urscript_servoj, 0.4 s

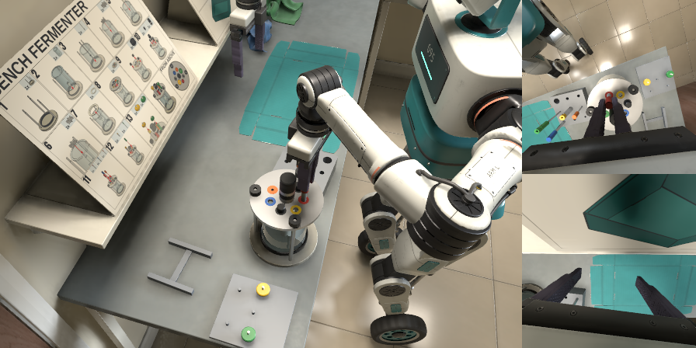R joints 103 37 -97 76 -80 94 -119, 550 -240 232, 0 0 -100, -39 -92 0, 128. L joints 110 50 -97 112 -75 93 34, 411 212 243, 0 0 -100, 47 89 0, 16. Torso joints 385. Base. Camera 501 791 973, 1 -63 -77, -100 -2 0
servoj([1.8008, 0.6441, -1.6867, 1.3217, -1.3971, 1.6353, -2.0683]) # right
rq_move(0) # right
servoj([1.9250, 0.8748, -1.6998, 1.9584, -1.3088, 1.6184, 0.5914]) # left
rq_move(223) # left
set_torso([0.385])
set_base([0.000, 0.000, 0.0000])

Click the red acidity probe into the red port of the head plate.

servoj([1.8786, 0.8844, -1.7552, 1.9892, -1.3741, 1.5403, 0.6005]) # left
rq_move(240) # left
set_base([0.000, 0.000, 0.0001])
